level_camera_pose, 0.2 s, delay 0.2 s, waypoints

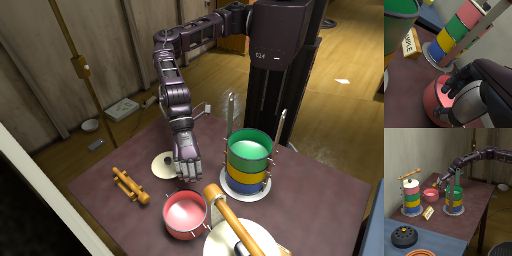R -25 472 350, 5 98 -18, 17 -19 -97, 22, tips 13 22 104, 18 57 105, 3 57 105, -10 57 102, -23 59 92. Base. Camera 564, -5 67 74, 100 7 0
R494618338505598482517481403022t500500500i500500500m500500500r500500500l500500500 B500500500

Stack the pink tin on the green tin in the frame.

R491621331503598481513481403021i499500500r500499500 B500500501
